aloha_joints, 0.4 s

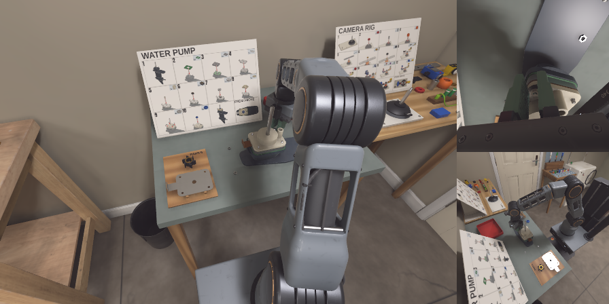R joints 19 25 91 1 66 -140, 514 -152 96, -2 3 -100, -86 -51 0, 15. Torso joints 424. Base. Head -14 49. Camera 16 147 590, 64 -16 -75, -25 -97 0
[0.331, 0.435, 1.585, 0.023, 1.149, -2.446, 0.16, 0.424, 0.000, 0.000, 0.000, -0.249, 0.848]

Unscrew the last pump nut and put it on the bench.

[0.343, 0.420, 1.606, 0.026, 1.146, -1.958, 0.00, 0.424, 0.000, 0.000, 0.000, -0.249, 0.848]
